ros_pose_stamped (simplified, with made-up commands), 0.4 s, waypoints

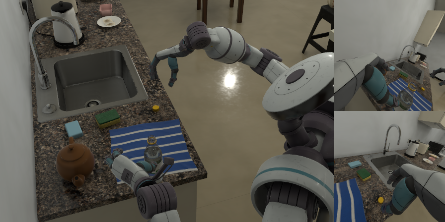R 732 -206 164, 6 31 -95, 98 -18 1, 68, tips 22 14 153, 34 102 155, 9 102 155. L 567 273 211, 27 -77 -57, -96 -20 -18, 94, tips 22 -1 154, 30 -115 155, 6 -115 154. Camera 76 917 1085, 38 -66 -65, -88 -47 -4
right_pose: {position: {x: 0.7323, y: -0.2060, z: 0.1638}, orientation: {x: -0.756, y: -0.634, z: -0.127, w: 0.101}}
right_gripper: {position: 0.0678}
right_thumb: {thumb_x: 0.0216, thumb_y: 0.0138, thumb_z: 0.1532}
right_index: {index_x: 0.0336, index_y: 0.1018, index_z: 0.1546}
right_middle: {middle_x: 0.0091, middle_y: 0.1022, middle_z: 0.1546}
left_pose: {position: {x: 0.5665, y: 0.2733, z: 0.2113}, orientation: {x: 0.662, y: -0.590, z: 0.404, w: 0.224}}
left_gripper: {position: 0.0941}
left_thumb: {thumb_x: 0.0216, thumb_y: -0.0009, thumb_z: 0.1536}
left_index: {index_x: 0.0298, index_y: -0.1155, index_z: 0.1547}
left_middle: {middle_x: 0.0059, middle_y: -0.1153, middle_z: 0.1544}

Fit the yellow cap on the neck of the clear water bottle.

right_pose: {position: {x: 0.7579, y: -0.1871, z: 0.1003}, orientation: {x: -0.735, y: -0.679, z: 0.001, w: 0.001}}
right_gripper: {position: 0.0677}
right_thumb: {thumb_x: 0.0215, thumb_y: 0.0133, thumb_z: 0.1535}
right_middle: {middle_x: 0.0088, middle_y: 0.1026, middle_z: 0.1545}
left_pose: {position: {x: 0.5577, y: 0.2323, z: 0.1657}, orientation: {x: 0.626, y: -0.667, z: 0.279, w: 0.292}}
left_gripper: {position: 0.0938}
left_thumb: {thumb_x: 0.0216, thumb_y: -0.0008, thumb_z: 0.1532}
left_index: {index_x: 0.0298, index_y: -0.1153, index_z: 0.1547}
left_middle: {middle_x: 0.0059, middle_y: -0.1151, middle_z: 0.1544}
